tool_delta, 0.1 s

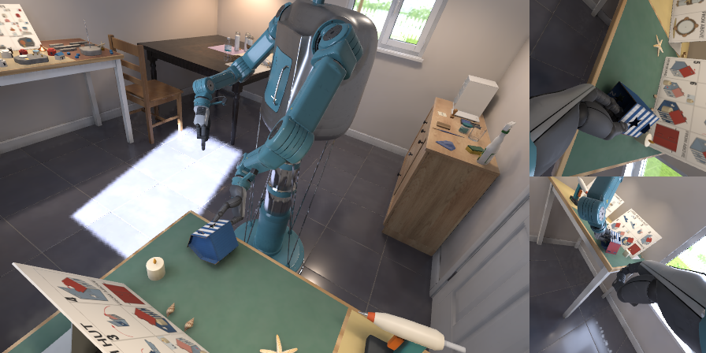R -167 564 951, 6 99 -15, -3 -15 -99, 0, tips 33 78 94, 29 110 121, 5 40 64. L -55 606 570, -67 4 -74, -42 -85 33, 0, tips 15 -40 124, 24 -52 124, 6 -51 125. Base. Camera 687, 9 59 80, 99 -14 0

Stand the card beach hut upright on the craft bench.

R500500500t500500500i500501500m500500500 L500499500500500500500t503474488i497511495m499512493 B500500500
